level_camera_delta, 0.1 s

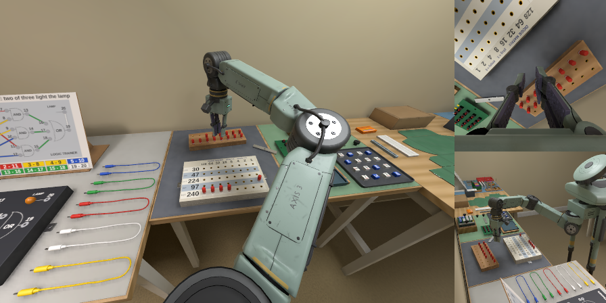R -31 339 537, 0 100 -1, -82 1 57, 19. Base. Head -8 40. Camera 461, 0 64 77, 100 0 0

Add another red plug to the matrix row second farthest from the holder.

R465504545501498500500
